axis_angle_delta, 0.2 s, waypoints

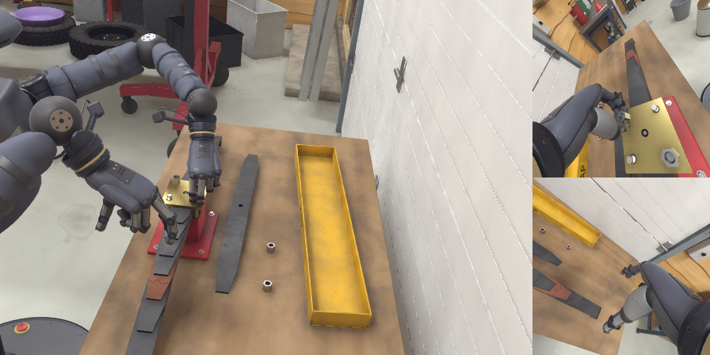R 492 -289 320, 0 0 -100, 100 0 0, 96, tips 15 -12 123, 23 106 124, 6 106 125, -10 40 66, -21 39 60. L 520 76 146, 0 0 -100, -25 97 0, 12, tips 15 -33 123, 24 -61 125, 6 -61 125, -10 -40 61, -21 -40 55. Base. Camera 731 -984 892, -4 85 -53, 99 10 8

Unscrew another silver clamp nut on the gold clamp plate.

right position: 0.0 -0.1 0.0; thumb: 0.0 0.0 0.0; index: 0.0 0.0 0.0; middle: 0.0 0.0 0.0; ring: 0.0 0.0 0.0; little: 0.1 0.0 0.0
left position: -0.1 -0.1 0.1; rotation: 0.00 0.00 1.00 20.0; gripper: 0.0; thumb: 0.2 -1.6 -0.6; index: -0.1 0.7 -0.2; middle: 0.0 0.9 -0.4; ring: 0.0 -0.1 -0.3; little: 0.0 0.0 -0.1
base: 0.0 0.0 0.0
